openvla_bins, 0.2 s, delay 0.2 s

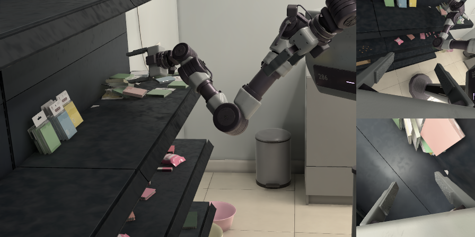R -173 -186 2182, -87 15 47, 9 98 -16, 92. L 259 -135 1486, -51 50 70, 65 -30 70, 104. Camera 568, -6 -96 -29

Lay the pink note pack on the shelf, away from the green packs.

123 137 134 156 122 82 226 128 128 129 128 128 128 255
